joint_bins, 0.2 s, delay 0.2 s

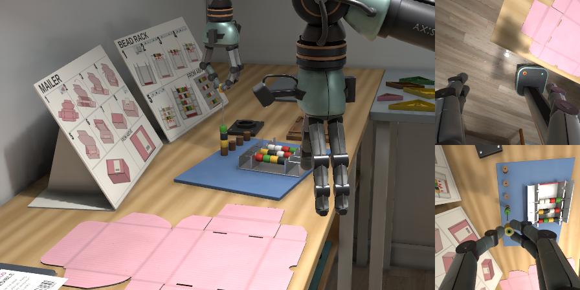R joints 7 37 86 37 -94 -149, 449 -460 192, 0 0 -100, -83 55 0, 7, tips 0 -13 145, 12 12 147, -12 12 146. L joints -2 36 115 38 -108 105, 396 363 262, 0 0 -100, 0 -100 0, 126, tips 0 75 145, 12 -74 147, -12 -74 147. Torso joints 931. Base. Camera 586 1206 599, -7 -95 -32, -100 8 -2

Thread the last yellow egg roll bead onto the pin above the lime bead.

129 126 120 125 134 122 0 128 128 128 128 128 128 128 128 128 128 128 128 128 128 128 255 128 128 128 128 128 128 128 128 128 128 128 128 128
